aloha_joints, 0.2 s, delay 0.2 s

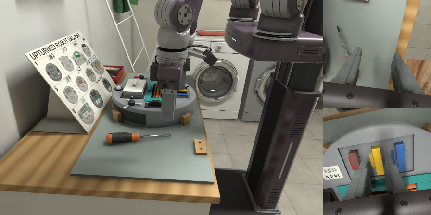R joints -47 39 32 86 0 22 48, 334 102 109, 0 0 -100, 1 100 0, 27. L joints 37 27 36 86 1 31 -43, 381 432 172, 1 0 -100, 10 99 0, 52. Torso joints 804. Base. Camera 389 937 436, 2 -89 -46, -100 -4 3
[0.650, 0.475, 0.621, 1.501, 0.009, 0.539, -0.758, 0.55, -0.815, 0.677, 0.562, 1.509, -0.008, 0.390, 0.837, 0.29, 0.804, 0.000, 0.000, 0.000]

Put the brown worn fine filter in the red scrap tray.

[0.650, 0.476, 0.622, 1.500, 0.010, 0.537, -0.759, 0.55, -0.749, 0.536, 0.588, 1.640, -0.007, 0.373, 0.769, 0.29, 0.804, 0.000, 0.000, 0.000]
